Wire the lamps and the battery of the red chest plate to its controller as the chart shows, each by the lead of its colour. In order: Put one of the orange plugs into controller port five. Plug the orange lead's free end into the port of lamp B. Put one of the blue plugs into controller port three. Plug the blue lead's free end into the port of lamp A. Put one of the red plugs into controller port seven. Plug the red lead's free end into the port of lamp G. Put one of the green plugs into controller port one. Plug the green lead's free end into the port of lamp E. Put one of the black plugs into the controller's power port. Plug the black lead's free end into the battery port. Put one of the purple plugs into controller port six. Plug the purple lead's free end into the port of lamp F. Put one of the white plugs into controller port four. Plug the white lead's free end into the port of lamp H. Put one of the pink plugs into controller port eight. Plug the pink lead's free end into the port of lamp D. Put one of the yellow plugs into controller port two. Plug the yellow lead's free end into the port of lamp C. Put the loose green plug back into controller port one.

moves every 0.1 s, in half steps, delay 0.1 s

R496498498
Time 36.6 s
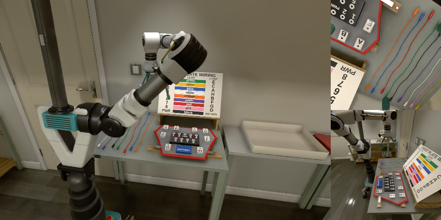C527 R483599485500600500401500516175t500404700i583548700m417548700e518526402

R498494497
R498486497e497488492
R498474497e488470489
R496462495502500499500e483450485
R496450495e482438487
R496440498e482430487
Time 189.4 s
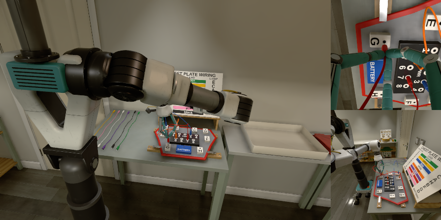C527 R507647458516599505556486582002t500491699i507501700m498505699e562570393

hold
hold
hold
hold
hold
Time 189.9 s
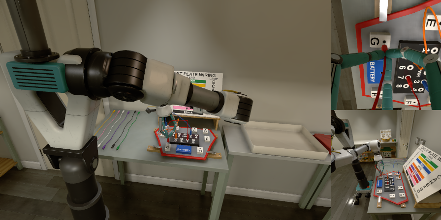C527 R507647458516599505556486582002t500491699i507501700m498505699e562570393

hold
hold
hold
hold
hold
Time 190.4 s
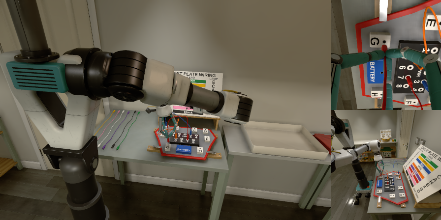C527 R507647458516599505556486582002t500491699i507501700m498505699e562570393

hold
R501504502499500508500
R505510503498500514500
R507510505498500514500
R504506502
hold
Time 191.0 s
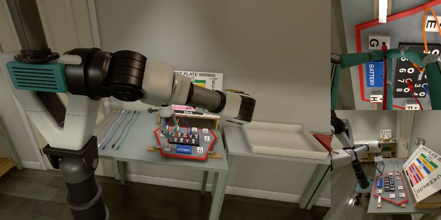C527 R507648459510599504557491582002t500491699i507501700m498505699e563568390

hold
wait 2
R498498497
R495500497501500502500
R496502495
R496506495
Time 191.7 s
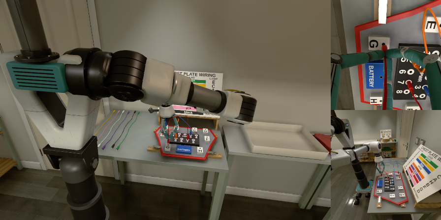C527 R507649459509600505557491582002t500491699i507501700m498505699e563568389

R500508497
R502510499
R502512499498500501500
R502512499498500504500
R502512499496500508500
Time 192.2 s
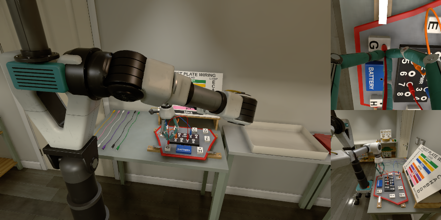C527 R508651459508600504557492582002t500491699i507501700m498505699e563568389

R500512500494500512500
R499512498493500513500
R499510498492500512500
Rt500502501i498504500m494497502
R496502498i500506500m493498502
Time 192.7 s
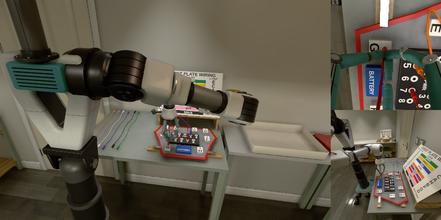C527 R508653459500600500557500582001t500491700i505500699m498506698e564567388

Ri501506500m493498502
Rt500503500i500501500m495498502
Rt500501499i500498500m499500501
hold
hold
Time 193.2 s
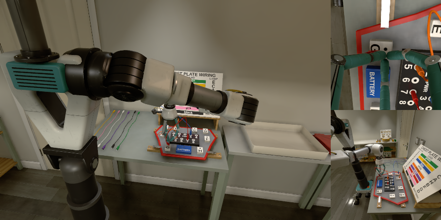C527 R507653459500600499557501582003t500494700i505504699m491504701e564568388

Ri500499500
hold
hold
hold
hold
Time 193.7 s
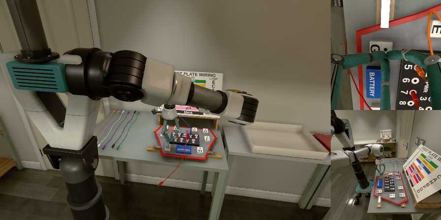C527 R507653459500600500557501582003t500493699i506504699m491504700e564568388

hold
hold
hold
hold
hold
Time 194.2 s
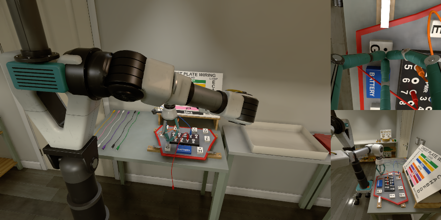C527 R507653459500600500557501582003t500493699i506504699m491504700e564568388

hold
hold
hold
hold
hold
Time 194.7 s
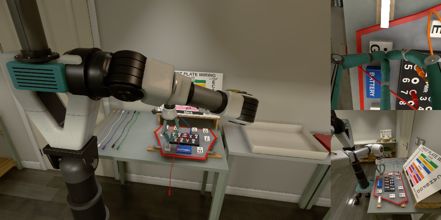C527 R507653459500600500557500582003t500493699i506504699m491504700e564568388

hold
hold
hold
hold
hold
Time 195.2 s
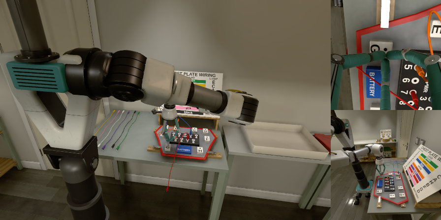C527 R507653459500600500557500582003t500493699i506504699m491504700e564568388

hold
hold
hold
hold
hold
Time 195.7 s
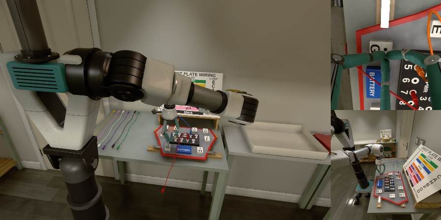C527 R507653459500600500557500582003t500493699i506504699m491504700e564568388

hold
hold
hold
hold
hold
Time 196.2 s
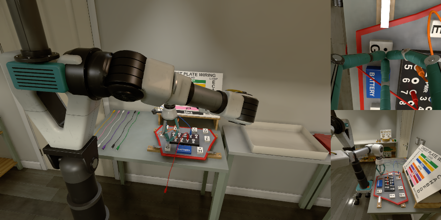C527 R507653459500600500557500582003t500493699i506504699m491504700e564568388

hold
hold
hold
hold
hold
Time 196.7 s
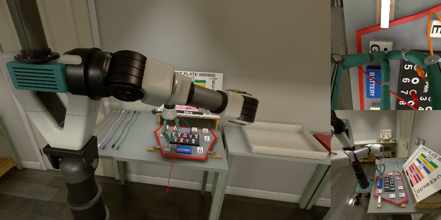C527 R507653459500600500557500582003t500493699i506504699m491504700e564568388

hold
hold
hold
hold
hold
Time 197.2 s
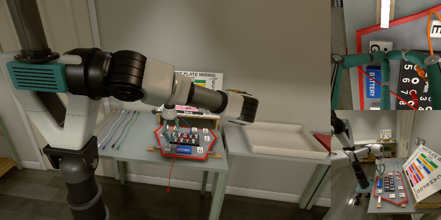C527 R507653459500600500557500582003t500493699i506504699m491504700e564568388

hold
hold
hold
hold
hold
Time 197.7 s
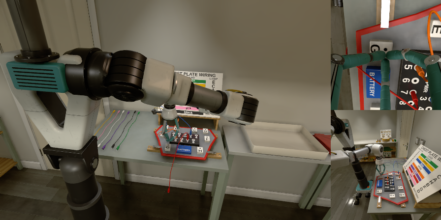C527 R507653459500600500557500582003t500493699i506504699m491504700e564568388

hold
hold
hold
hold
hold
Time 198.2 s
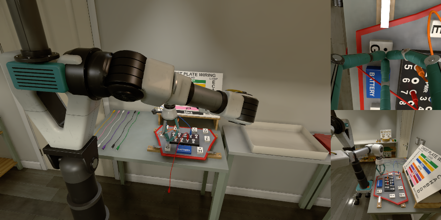C527 R507653459500600500557500582003t500493699i506504699m491504700e564568388

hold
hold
R500492484500498503500t500498500i502501500m501501499
R502486468502494506500t500492500i507504500m496504499
R505478442504490512500t500487500i512506500m491506499
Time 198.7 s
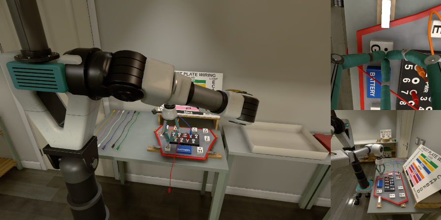C527 R507653457499600500556501583007t500490699i508505699m491505700e565566387

R509472421505486516500t500484500i515508500m486508500
R515474406505484519500t500484500i515508500m485508500
R519484395503480520500t500489500
R526498388505478522500
R530510384506478521500
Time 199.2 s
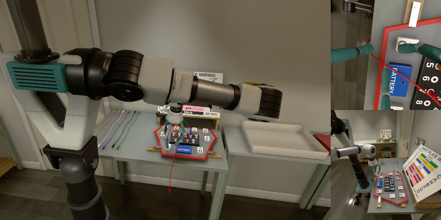C527 R510649440487599502546504589049t500469699i527515699m473515699e571551368

R535520380506478521500
R535524380508478519500
R533532387509478518500
R527542396511480514500
R516562418512482506500
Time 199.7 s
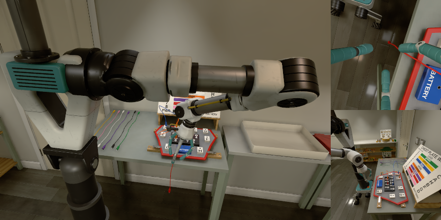C527 R516655417473596505532504595049t500469699i527515699m473515699e572529351

R504582441515484496500
R492598458516486488500
R484606467516486485500
R482608471518486483500
R480604472518488483500
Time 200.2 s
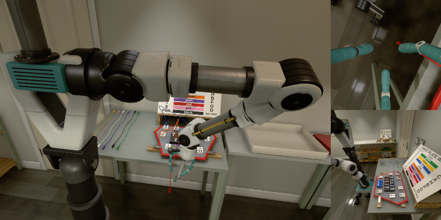C527 R516674409479597512522493597049t500469699i527515699m473515699e572537352

R481590477514488486500
R483570482511492488500
R488542489507494492500
hold
R496506498
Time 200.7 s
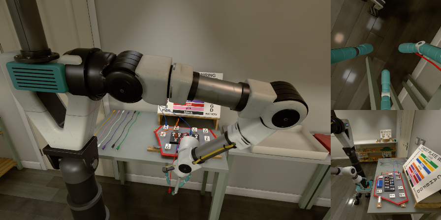C527 R515687406485597517516485598049t500469699i527515699m473515699e571548355

hold
hold
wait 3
R497500500503488498500
R497502500505472493500
R497506500510452490500
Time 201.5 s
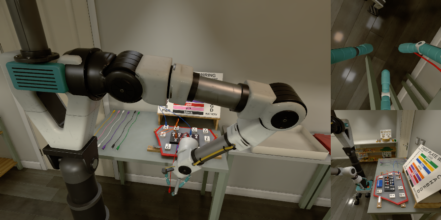C527 R514687406485597518512484598049t500469699i527515699m473515699e571549355

R496508501512436486500
R496510501513424482500
R494510502515418480500
R494510502515416480500
R494510502515414480500
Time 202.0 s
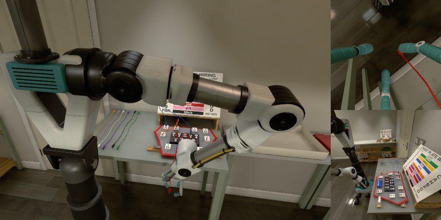C527 R514690406487597520466477591049t500469699i527515699m473515699e571552356

R493512501514414479500
R493512501514414479500
R493512501513416477500
R494510502513416477500e500508513
R494510502513416477500
